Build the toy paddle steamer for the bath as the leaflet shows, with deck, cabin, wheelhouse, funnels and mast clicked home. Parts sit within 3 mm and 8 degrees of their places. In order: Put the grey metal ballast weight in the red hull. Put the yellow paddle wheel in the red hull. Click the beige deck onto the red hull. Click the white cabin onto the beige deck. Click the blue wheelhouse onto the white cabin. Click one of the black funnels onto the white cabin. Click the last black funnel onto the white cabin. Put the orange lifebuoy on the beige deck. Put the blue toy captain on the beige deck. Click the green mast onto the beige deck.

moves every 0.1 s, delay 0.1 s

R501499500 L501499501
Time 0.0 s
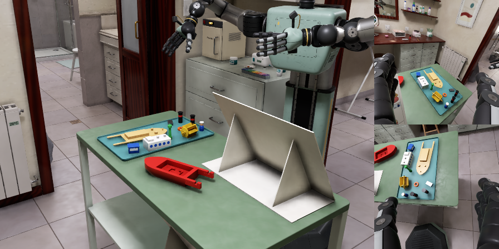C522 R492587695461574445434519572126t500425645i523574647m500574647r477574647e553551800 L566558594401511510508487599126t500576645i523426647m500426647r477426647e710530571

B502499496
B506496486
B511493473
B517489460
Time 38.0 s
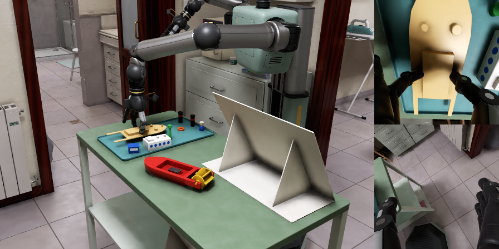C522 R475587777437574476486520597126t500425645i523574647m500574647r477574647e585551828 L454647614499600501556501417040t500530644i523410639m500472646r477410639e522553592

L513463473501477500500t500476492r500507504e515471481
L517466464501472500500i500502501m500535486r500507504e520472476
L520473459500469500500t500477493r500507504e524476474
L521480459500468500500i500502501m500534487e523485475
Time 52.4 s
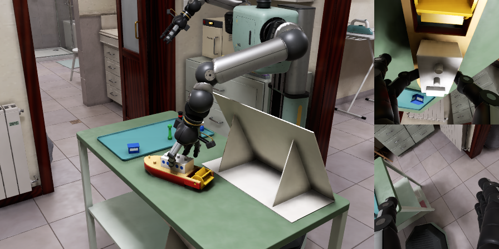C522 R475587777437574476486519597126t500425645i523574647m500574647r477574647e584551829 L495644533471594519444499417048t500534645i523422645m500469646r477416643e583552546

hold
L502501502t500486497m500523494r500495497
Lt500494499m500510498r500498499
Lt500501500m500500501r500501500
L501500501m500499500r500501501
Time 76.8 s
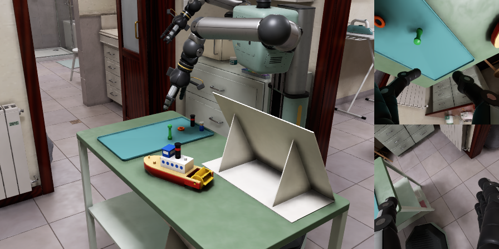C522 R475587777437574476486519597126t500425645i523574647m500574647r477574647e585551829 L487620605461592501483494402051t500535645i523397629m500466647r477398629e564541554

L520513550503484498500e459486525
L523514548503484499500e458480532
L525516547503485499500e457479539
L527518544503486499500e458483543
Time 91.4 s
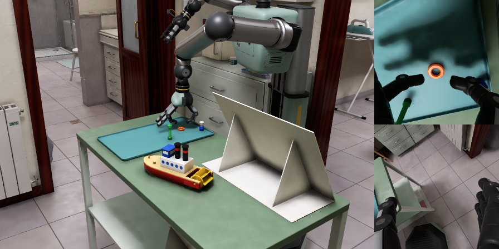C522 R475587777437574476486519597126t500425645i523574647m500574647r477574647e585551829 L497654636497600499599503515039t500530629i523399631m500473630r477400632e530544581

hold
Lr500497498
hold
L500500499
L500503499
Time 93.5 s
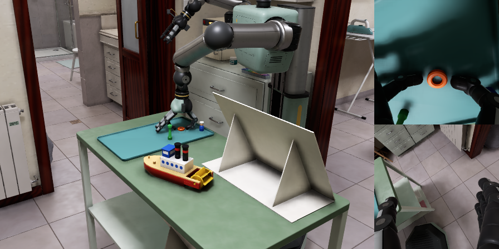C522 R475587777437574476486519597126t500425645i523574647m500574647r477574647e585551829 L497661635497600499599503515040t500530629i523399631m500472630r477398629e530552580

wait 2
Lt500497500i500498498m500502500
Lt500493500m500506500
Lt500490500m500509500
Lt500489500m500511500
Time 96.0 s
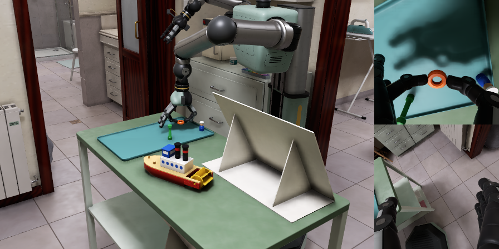C522 R475587777437574476486520597126t500425645i523574647m500574647r477574647e585551829 L496649632497600499599503515026t500523629i523417643m500480630r477418643e535544575

L495476457i500503501e525483479
L493480453
L493485451500501500500
L492489449i500502501
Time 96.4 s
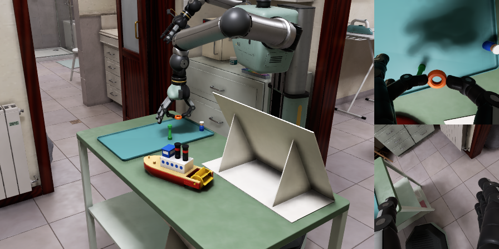C522 R475587777437574476486519597126t500425645i523574647m500574647r477574647e585551829 L493639613498600500599502516026t500523629i523421644m500480630r477422645e546538566

L492493448500500499500
L492495448500498499500e515498490
L492499448500496500500e512499492
L492500449499495501500e510502493
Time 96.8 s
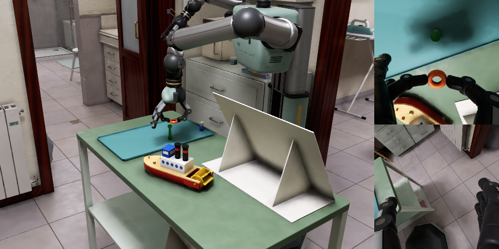C522 R475587777437574476486519597126t500425645i523574647m500574647r477574647e585551829 L489636591499600501598501517026t500523629i523422645m500480630r477422645e553538561

L492503449499494501500e506505495
L492506450499493501500e502506497
L492508449499493501500e499509498
L492510451499494501500e496509500
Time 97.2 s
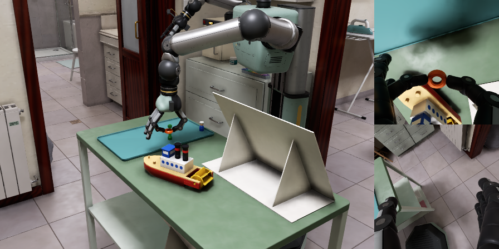C522 R475587777437574476486519597126t500425645i523574647m500574647r477574647e585551829 L485638569498600500596502527026t500523629i523422645m500480630r477422645e555541559

L493513456499495500500e492509503
L494514465500497500500e491514503
L496515475500498501500e493518501
L498514485e494515501
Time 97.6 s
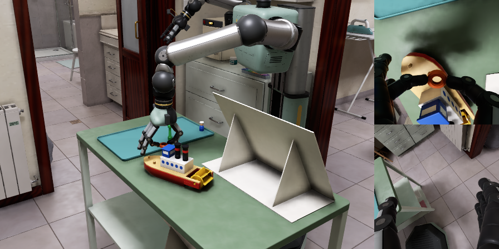C522 R475587777437574476486519597126t500425645i523574647m500574647r477574647e585551828 L481644552498600500594502533026t500523629i523422645m500480630r477422645e552547560

L500508493e496508501
L501502498499500500500
hold
hold
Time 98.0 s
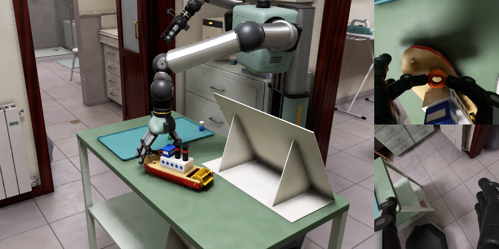C522 R475587777437574476486519597126t500425645i523574647m500574647r477574647e585551828 L481647549498600499594502533026t500523629i523422645m500480630r477422645e551548560

hold
L500500501500500501500
L500502502
L500503501501500501500
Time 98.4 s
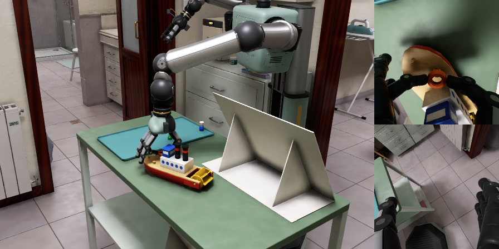C522 R475587777437574476486519597126t500425645i523574647m500574647r477574647e585551828 L480648549497600499594503533026t500523629i523422645m500480630r477422645e552549560

L500504500
L501505500
L501505500
L501504500
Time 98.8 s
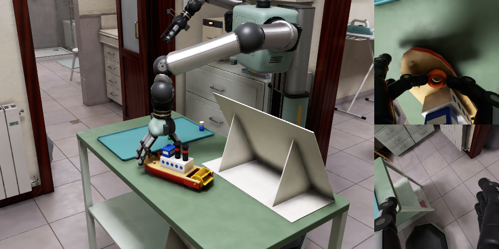C522 R475587777437574476486519597126t500425645i523574647m500574647r477574647e585551828 L480650549497600500594503533026t500523629i523422645m500480630r477422645e551550559

L501505500
L501505500
L501505500
hold
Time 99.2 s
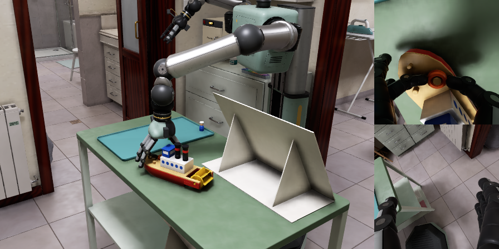C522 R475587777437574476486519597126t500425645i523574647m500574647r477574647e585551828 L480652549497600500594503533026t500523629i523422645m500480630r477422645e551551560

L501499500
hold
hold
hold
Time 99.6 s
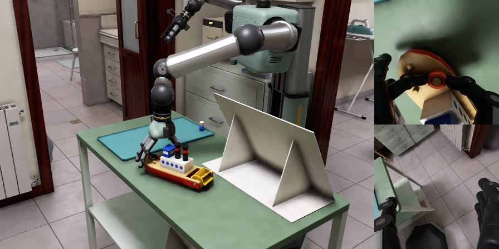C522 R475587777437574476486519597126t500425645i523574647m500574647r477574647e585551829 L480652549497600500594503533026t500523629i523422645m500480630r477422645e551551560

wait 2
L501499500t500498499m500504499
Lt500499500m500501500
Lt500501500m500499500
hold
L501499500t500501500m500499500
Lt500502500m500499500
Lt500505500m500496500
L501498500t500510501i500489494m500492500r500489494
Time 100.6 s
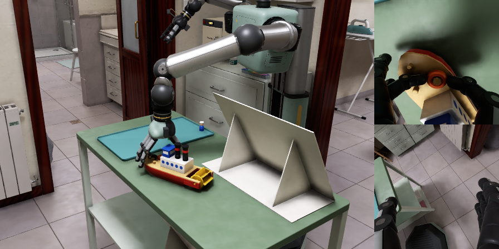C522 R475587777437574476486519597126t500425645i523574647m500574647r477574647e585551828 L480652549497600500594503533030t500525629i523422645m500478631r477422645e551551559

L501489500t500509500i500486492m500491500r500486492
L501480500t500506500i500486492r500483490
L502476500i500487491r500487491
L502478501i500489492r500489492
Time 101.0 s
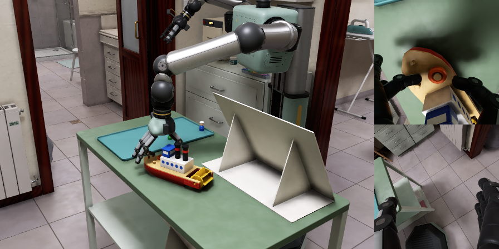C522 R475587777437574476486519597126t500425645i523574647m500574647r477574647e585551828 L480646549496600500594503533046t500533629i523408638m500469631r477408637e553548559

L501487500i500491493r500492494
L500495500
Lr500498498
Li500499499
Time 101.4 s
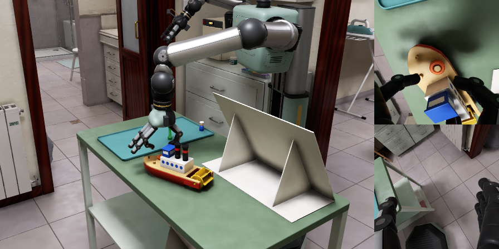C522 R475587777437574476486519597126t500425645i523574647m500574647r477574647e585551829 L480642549496600500594503533048t500534629i523399630m500468631r477398630e553546559

Li500499499
Lt500504506m500495505r500497497
Lt500516514m500482513
Lt500529517m500467516r500496496
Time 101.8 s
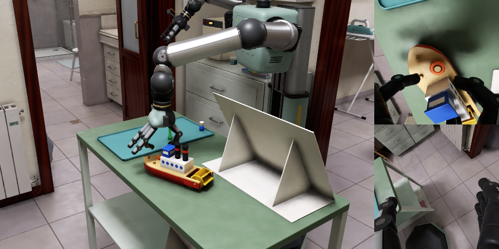C522 R475587777437574476486519597126t500425645i523574647m500574647r477574647e585551828 L480642549497600500594503533053t500536632i523398629m500465633r477401632e553546559

Lt500535511m500465510r500496496
Lm500476504
Lt500516499m500489500
Lt500507499
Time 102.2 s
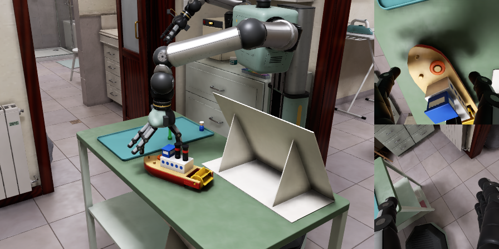C522 R475587777437574476486519597126t500425645i523574647m500574647r477574647e585551828 L480642549497600500594503533126t500571646i523397629m500428647r477401632e553546559

hold
L502499501t500497500m500502500r500497497
L504496507499502500500t500493500m500505500
L507493514499504501500t500490500m500508500
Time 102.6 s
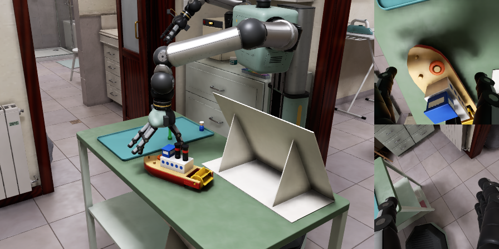C522 R475587777437574476486519597126t500425645i523574647m500574647r477574647e585551828 L481641551497600500595503532125t500571646i523397629m500429647r477401632e554546559

L512492524499508502500t500490500m500510500
L516493533498512502500t500491499m500511499
L520494541497516503500t500493499m500511499e517491493
L522494546496520503500t500494500m500511500
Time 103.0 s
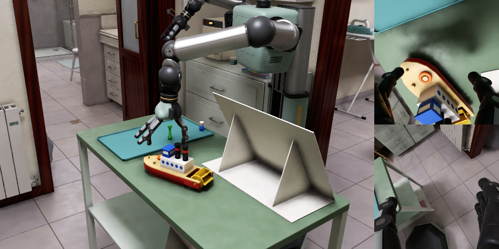C522 R475587777437574476486519597126t500425645i523574647m500574647r477574647e585551828 L487638564493600497599508515101t500560645i523397629m500442646r477401633e561543555

L523496549495523503500t500495500m500510500
L524497550494525504500t500494500m500511501
L524498549494526504500t500493499m500512500
L524498549493526503500t500492500m500512500e496493503
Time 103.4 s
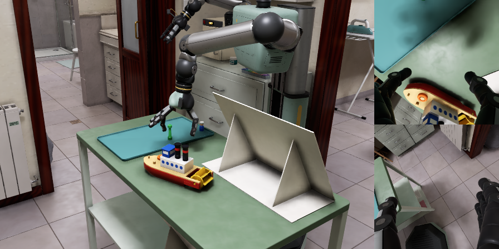C522 R475587777437574476486519597126t500425645i523574647m500574647r477574647e585551829 L497637585485599492597513478083t500555645i523397629m500454647r477401633e566541553

L524499550492527503500t500492500m500511500e488489508
L524500549491527503500t500491500m500506500
L525502549491526502500t500491500m500505500
L525502550491525501500t500491500m500505500
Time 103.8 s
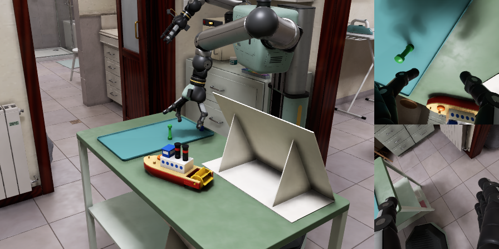C522 R475587777437574476486519597126t500425645i523574647m500574647r477574647e585551829 L507637606476596487579511440064t500546645i523397629m500464647r477401633e558537559

L524504549491524501500t500491500
L523505547491522501500t500490500e449489545
L519505538493516501500t500497500i500501501m500507499e455488548
L515506528495511500500t500489498i500505504m500519495r500499499e466505535
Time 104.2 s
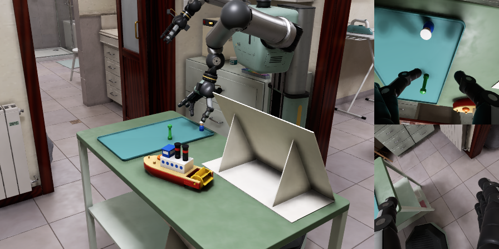C522 R475587777437574476486519597126t500425645i523574647m500574647r477574647e585550829 L516639625470594483557503418050t500537645i523398629m500469647r477401633e537532576

L512508522496508499500t500498500i500500499m500499500r500496496e473535517
L509510516497507500500t500498500i500499499r500496496e478536514
L507511511498505501500r500496496e483519516
L504506507499503501500e490505513
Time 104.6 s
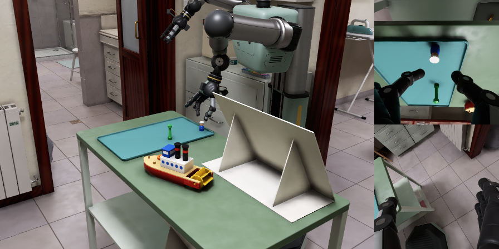C522 R475587777437574476486519597126t500425645i523574647m500574647r477574647e585551829 L519643633468593482548499412047t500534645i523398629m500470646r477402633e528543585

hold
hold
hold
Lr500496497
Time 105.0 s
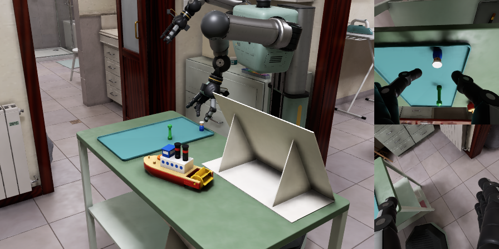C522 R475587777437574476486519597126t500425645i523574647m500574647r477574647e585551829 L520644634467593482547499412048t500534645i523397629m500468647r477403634e527543586

Lm500501500r500495495
L502502500t500496500m500504500
L503507500500499500500t500492500m500507500e497500504
L503512499t500489500m500510500e495498509
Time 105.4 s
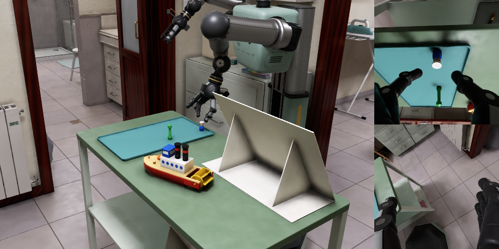C522 R475587777437574476486519597126t500425645i523574647m500574647r477574647e585551829 L520645634468593482547499412043t500531645i523397629m500471647r477402633e526544587

L501514499500499500500t500488500m500511500e495496509
L501513499t500488500m500512500e495497510
L501510499t500488500m500512500e496498509
L501505500t500496499i500501501m500505499r500496496e498498505
